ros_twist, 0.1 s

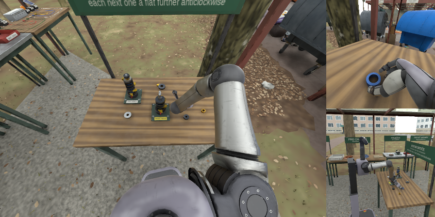R 541 -258 20, 67 -8 -74, -12 -99 0, 30, tips 13 10 105, 13 69 106, 5 36 62, -8 34 55. Base. Head -11 57. Camera 121 -15 627, 54 -10 -84, -19 -98 0

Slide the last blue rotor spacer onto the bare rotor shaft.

twist: {linear: {x: 0.002, y: 0.000, z: -0.004}, angular: {x: 0.00, y: 0.00, z: 0.00}}
gripper: {position: 0.023}
thumb: {thumb_x: 0.000, thumb_y: 0.013, thumb_z: 0.000}
index: {index_x: 0.000, index_y: -0.014, index_z: 0.000}
middle: {middle_x: 0.000, middle_y: 0.000, middle_z: 0.000}
ring: {ring_x: 0.000, ring_y: 0.000, ring_z: 0.000}
cmd_vel: {linear: {x: 0.000, y: 0.000}, angular: {z: 0.00}}
head: {pan: 0.00, tilt: 0.00}
